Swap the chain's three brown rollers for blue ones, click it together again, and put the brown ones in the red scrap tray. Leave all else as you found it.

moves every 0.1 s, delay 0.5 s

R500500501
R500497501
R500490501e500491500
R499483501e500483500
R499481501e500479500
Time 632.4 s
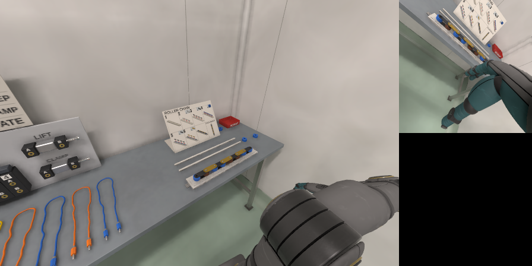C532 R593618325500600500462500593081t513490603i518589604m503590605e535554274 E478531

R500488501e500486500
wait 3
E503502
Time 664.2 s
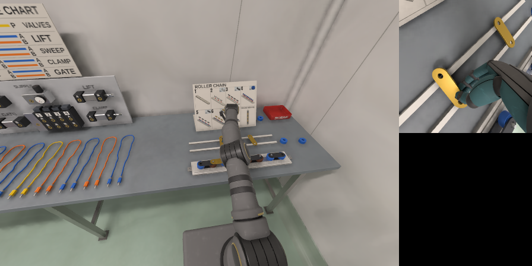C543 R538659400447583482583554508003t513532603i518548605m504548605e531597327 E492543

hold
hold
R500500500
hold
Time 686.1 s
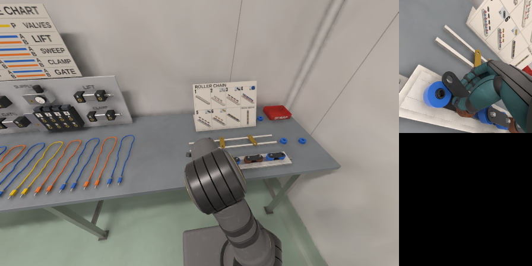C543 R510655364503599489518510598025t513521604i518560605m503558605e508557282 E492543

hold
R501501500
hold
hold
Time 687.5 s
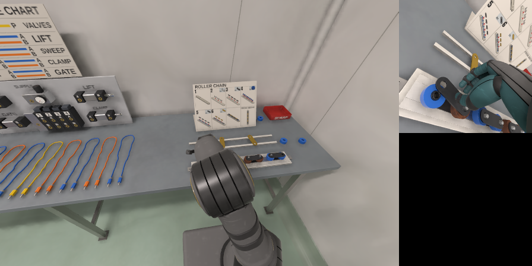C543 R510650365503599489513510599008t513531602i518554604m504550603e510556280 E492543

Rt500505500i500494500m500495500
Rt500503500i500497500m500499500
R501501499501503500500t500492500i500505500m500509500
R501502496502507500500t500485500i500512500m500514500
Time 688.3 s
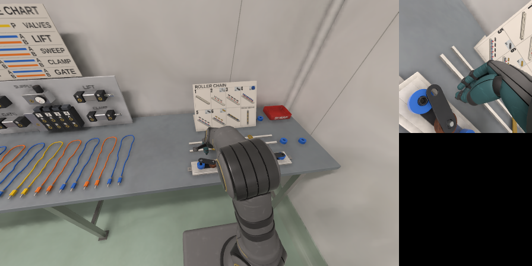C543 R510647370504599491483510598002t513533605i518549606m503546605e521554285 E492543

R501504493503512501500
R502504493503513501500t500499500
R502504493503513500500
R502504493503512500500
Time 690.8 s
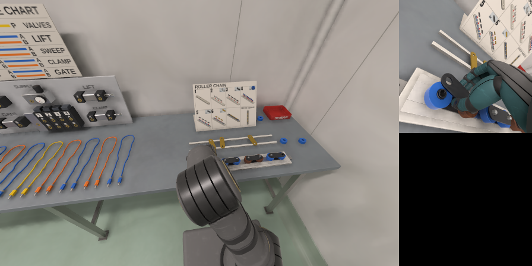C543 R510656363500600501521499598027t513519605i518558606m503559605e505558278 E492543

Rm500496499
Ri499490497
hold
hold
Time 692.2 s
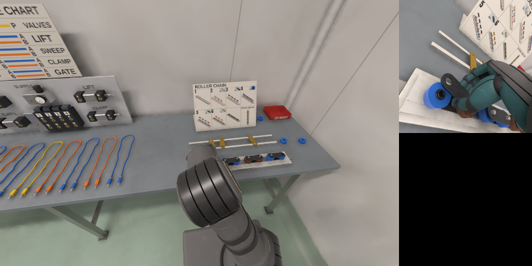C543 R511654363500600501521499598024t513520604i518556605m503557605e505557277 E492543

R501499501
hold
hold
R501491501
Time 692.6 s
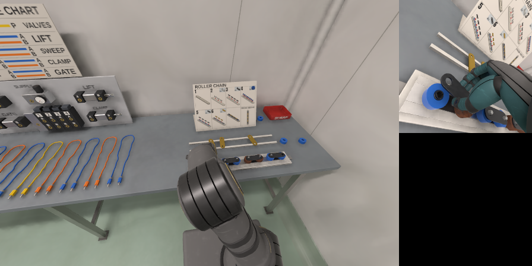C543 R510652363500600500521499598024t513520605i518556605m503557605e506557276 E492543

R501483502499498500500
R500483505499488500500
R499490510499477501500t500514497i500491498
R499495515500472501500
R499495518501474501500e541494522
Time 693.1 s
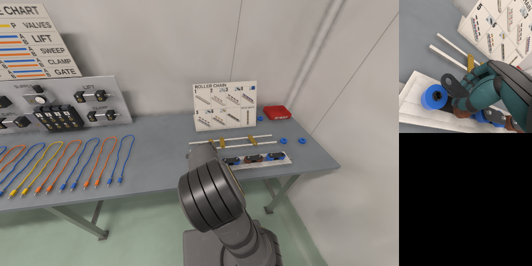C543 R511651363500600500521499598024t513520605i518556605m503557605e506557275 E492543

R498494519501476500500e529499520
R497496519500474500500e523503522
R497498523500469501500e522507527
R496499526500463502500e520511533
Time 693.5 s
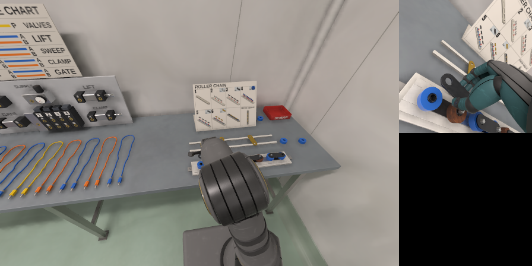C543 R510648366500600499499501600024t512520605i518557606m503557605e518552279 E492543

R495498529501458502500
R495498530501456502500
R496499530501455501500t502513497
R496501529500455501500
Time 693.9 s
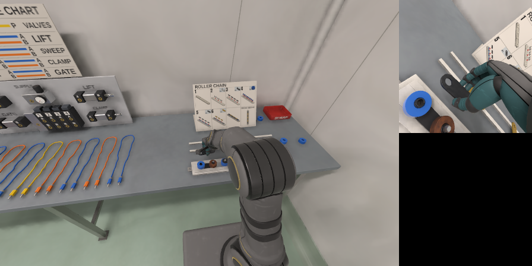C543 R509646372501600499472501596024t512520605i518557606m503557605e526552284 E492543

R497503527500455501500
R497506525500456501500
R497512524500460501500
R498520522500466500500
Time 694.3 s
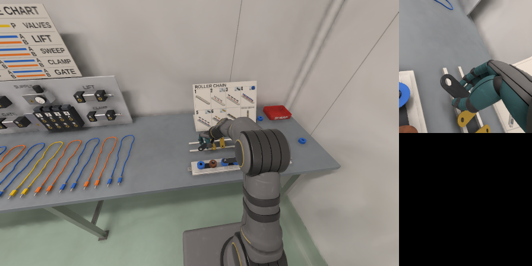C543 R507646383500600500424500565024t512520605i518557606m503557605e533560301 E492543

R499531515500479500500
R499537508
R499533503
R500523501501500500500
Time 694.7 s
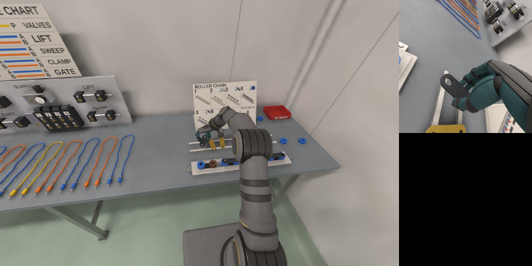C543 R506648393500600500401500515024t512520605i518557606m503557605e535577318 E492543

R500512501t503514497
hold
hold
hold
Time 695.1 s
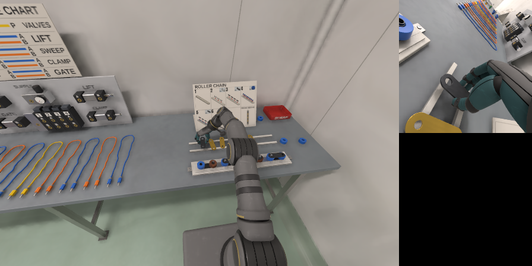C543 R505660397500600499400500496024t512520605i518557606m503557605e535593326 E492543

hold
hold
hold
hold
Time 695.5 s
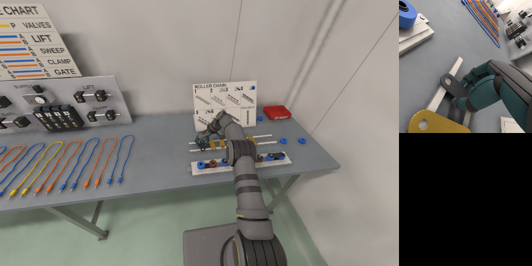C543 R505663397500600500400500496024t513520605i518557606m503557605e535595326 E492543

hold
Rt500507499i499495499m500498499
Rt499500500i500499500m500499500
Rt500499500i500501500m500501500
Rt500499500i500502500m500502500
Rt501499500i500503500m500503500
Rt500498500i500503500m500504500
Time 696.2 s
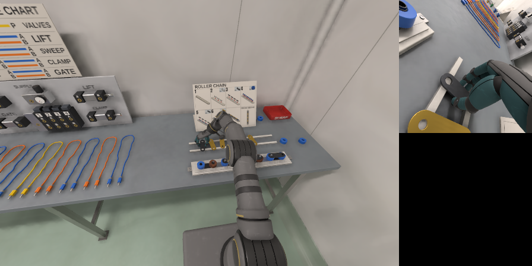C543 R505663397500600500400500496025t514520605i518557606m503557605e535595326 E492543

Rt500494500i500507500m500507500
hold
Rt500496500
hold
hold
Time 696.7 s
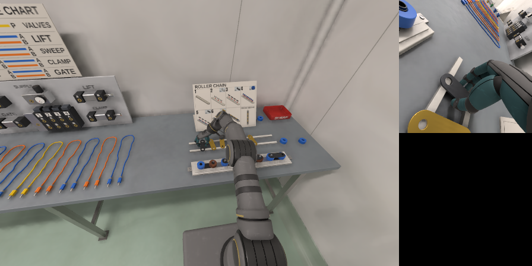C543 R505663397500600500400500496029t513518605i518559606m503559605e535595326 E492543

hold
hold
hold
R501489499
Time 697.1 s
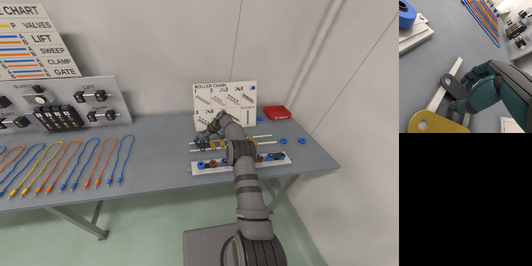C543 R505663397500600500400500496041t513513605i518566606m503566605e535595326 E492543

R502477499
R507461497500502500500
R516455494500507500500
R534462487500520500500t499500500e511447473
R551477479500533500500e514439462
R563490474499541501500
R568497471499543500500
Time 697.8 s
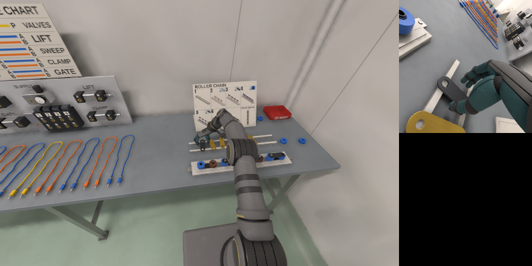C543 R506656397500600500400500497041t513512605i518566606m503566605e535591325 E492543

R569500471499542500500
R569501471499542500500
R569500471499542500500
R569500472499542500500
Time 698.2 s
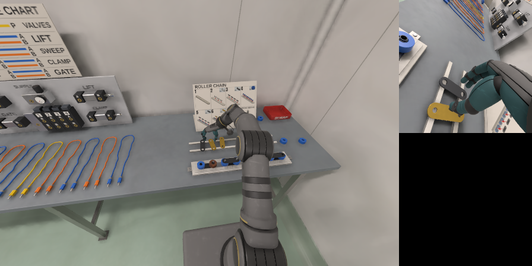C543 R521646391500600501405499530041t512512605i518566606m503566605e540571313 E492543

R568502472499542499500
R564506474499540499500
R550514479499532499500
R533522486500521500500
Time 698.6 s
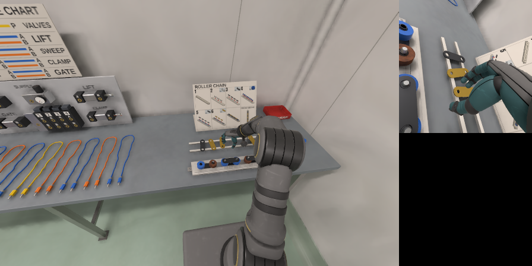C543 R546646381499600500434499575041t512512605i518566606m503566605e544559299 E492543

R517524493500510500500
R507521498
R501512500
hold
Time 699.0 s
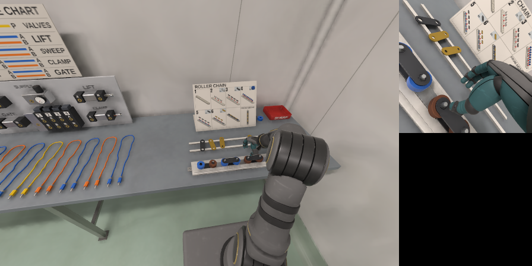C543 R569648371499600500477500597041t512512605i518566606m503566605e546555292 E492543

hold
R500500501
hold
Rt500504500i500496500m500497500
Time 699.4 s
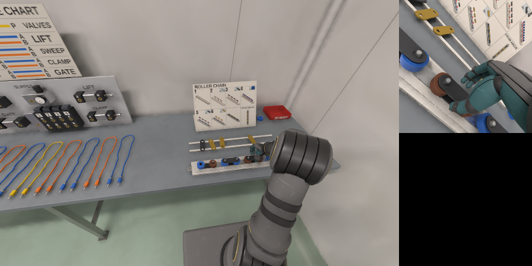C543 R573655369499600500486500599041t512512605i518566606m503566605e548557293 E492543

Rt500506500i500494500m500495500
Ri500494500m500495500
Rt500506500i500493500m500495500
Rt500506500i500493500m500495500
Rt500501499i500492499m500495500
Ri500497499m500495500
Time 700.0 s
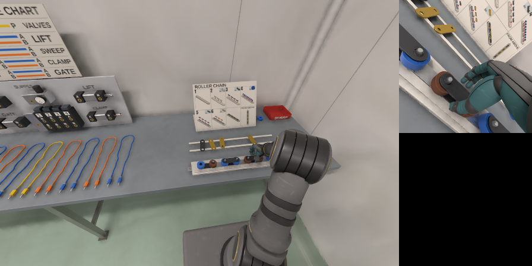C543 R573656369499600500486500599040t512513605i518566606m503566605e549557294 E492543

R500500500t500504499i500496499m500499500
Rt501511498i499494498m500500499
Rt501516497i499491498m500499499
Rt502518496i499489497m500496498
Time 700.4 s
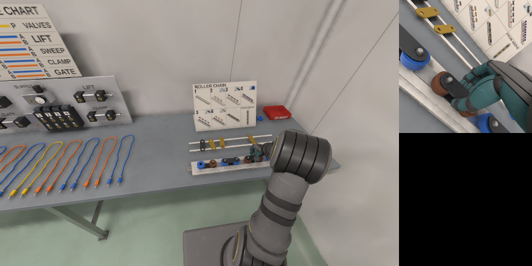C543 R573656369499600500486500599027t512519605i518558606m503559605e549557294 E492543

hold
hold
R500498501t502515496i500488497
R500497501
